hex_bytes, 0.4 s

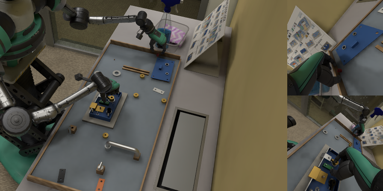R -88 1015 944, -3 100 0, 27 1 96, 10, tips 15 29 125, 15 64 126, 6 43 74, -10 41 65, -22 40 59. L 163 1042 1338, 4 99 16, -96 0 26, 21, tips 15 -22 124, 16 -72 126, 6 -43 74, -10 -40 66, -21 -39 59. Base. Camera 1838, 6 72 69, 100 -8 0

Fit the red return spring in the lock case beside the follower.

80A8007F7800800800E4C8008008008008008008008008008008008008008008008127F08CC800800800E2E8027D580080185E801800800800800800800800800800800800800
